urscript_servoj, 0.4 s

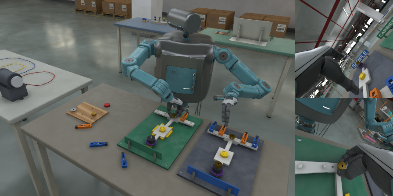R joints 94 10 -89 70 119 -77 -74, 475 28 48, 1 -2 -100, -63 77 -2, 20, tips 14 30 124, 24 65 125, 7 65 125. L joints 26 57 -22 130 1 -51 48, 571 290 131, 70 8 -71, -71 19 -68, 96, tips 15 12 123, 21 -106 124, 4 -106 125. Torso joints 242. Base. Camera 1479 175 748, -82 -25 -51, -30 95 2
servoj([1.6470, 0.1794, -1.5497, 1.2224, 2.0682, -1.3353, -1.2968]) # right
rq_move(203) # right
set_thumb([0.014, 0.030, 0.124]) # right
set_index([0.024, 0.065, 0.125]) # right
set_middle([0.007, 0.065, 0.125]) # right
servoj([0.4602, 1.0010, -0.3872, 2.2701, 0.0092, -0.8847, 0.8437]) # left
rq_move(0) # left
set_thumb([0.015, 0.012, 0.123]) # left
set_index([0.021, -0.106, 0.124]) # left
set_middle([0.004, -0.106, 0.125]) # left
set_torso([0.242])
set_base([0.000, 0.000, 0.0000])

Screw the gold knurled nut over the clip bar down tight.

servoj([1.7920, 0.3935, -1.7669, 1.6887, 1.7384, -0.7649, -0.2742]) # right
rq_move(244) # right
set_thumb([0.017, 0.043, 0.120]) # right
set_index([0.022, 0.057, 0.123]) # right
set_middle([0.006, 0.058, 0.122]) # right
servoj([0.4606, 1.0006, -0.3876, 2.2699, 0.0087, -0.8857, 0.8434]) # left
set_base([0.000, 0.000, 0.0001])
